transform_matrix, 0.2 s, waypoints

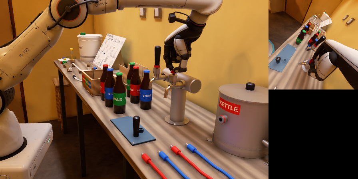R 663 183 244, 0 -1 -100, -29 96 0, 7, tips 24 44 155, 26 83 156, 9 61 101, -14 57 90, -30 56 81. Base. Camera 449 -704 467, 7 95 -31, 100 -6 1
matrix: -0.958 -0.288 -0.003 0.663 -0.288 0.958 -0.005 0.183 0.004 -0.004 -1.000 0.244; gripper: 0.007; thumb: 0.024 0.044 0.155; index: 0.026 0.083 0.156; middle: 0.009 0.061 0.101; ring: -0.014 0.057 0.090; little: -0.030 0.056 0.081
base: 0.000 0.000 0.000

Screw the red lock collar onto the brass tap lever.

matrix: -1.000 -0.022 0.003 0.665 -0.022 1.000 -0.002 0.181 -0.003 -0.002 -1.000 0.243; gripper: 0.000; thumb: 0.024 0.049 0.153; index: 0.026 0.079 0.155; middle: 0.009 0.061 0.097; ring: -0.014 0.057 0.086; little: -0.029 0.057 0.078
